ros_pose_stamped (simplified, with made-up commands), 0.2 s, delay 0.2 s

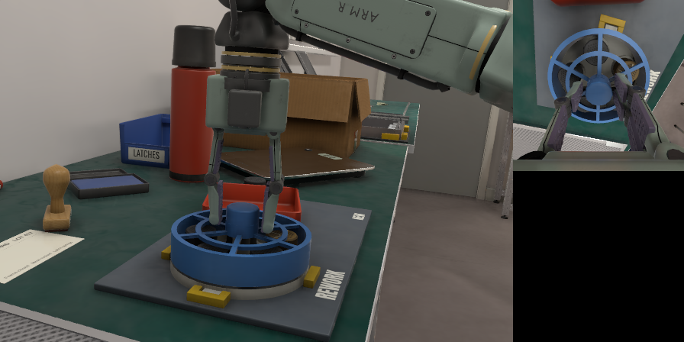R 578 371 78, 0 0 -100, -89 -46 0, 47. Camera 285 819 247, 51 -83 -23, -84 -54 6
pose: {position: {x: 0.5780, y: 0.3710, z: 0.0778}, orientation: {x: -0.856, y: 0.518, z: 0.001, w: 0.001}}
gripper: {position: 0.0465}

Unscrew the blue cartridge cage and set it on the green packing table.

pose: {position: {x: 0.5780, y: 0.3711, z: 0.0773}, orientation: {x: -0.540, y: 0.842, z: 0.001, w: 0.002}}
